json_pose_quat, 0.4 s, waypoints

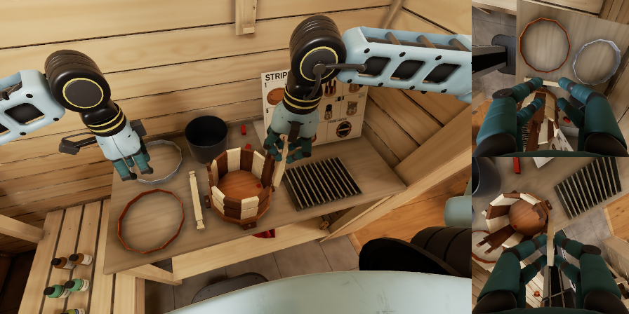R 355 -197 1104, -1 -1 -100, -50 -86 2, 4, tips 18 -10 130, 19 11 131, -19 11 130, -19 -10 130. L 426 131 1071, 0 0 -100, 99 16 0, 22, tips 19 19 131, 19 -19 131, -19 -18 131, -19 19 131. Base. Head -15 54. Camera 124 -19 1461, 56 -15 -81, -26 -96 0
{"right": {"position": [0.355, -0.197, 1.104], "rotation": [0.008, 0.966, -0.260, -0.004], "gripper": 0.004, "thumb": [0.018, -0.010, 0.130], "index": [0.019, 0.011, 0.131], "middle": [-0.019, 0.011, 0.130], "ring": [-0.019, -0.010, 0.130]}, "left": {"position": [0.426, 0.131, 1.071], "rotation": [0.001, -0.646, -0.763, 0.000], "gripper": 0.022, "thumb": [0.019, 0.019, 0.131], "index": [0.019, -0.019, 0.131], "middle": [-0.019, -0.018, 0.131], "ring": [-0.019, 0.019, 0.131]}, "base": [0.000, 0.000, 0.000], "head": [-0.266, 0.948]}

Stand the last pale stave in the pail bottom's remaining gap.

{"right": {"position": [0.365, -0.183, 1.021], "rotation": [0.015, 0.965, -0.261, -0.006], "gripper": 0.000, "thumb": [0.018, 0.004, 0.124], "index": [0.019, -0.013, 0.118], "middle": [-0.019, -0.010, 0.120], "ring": [-0.019, 0.009, 0.120]}, "left": {"ring": [-0.019, 0.018, 0.131]}}
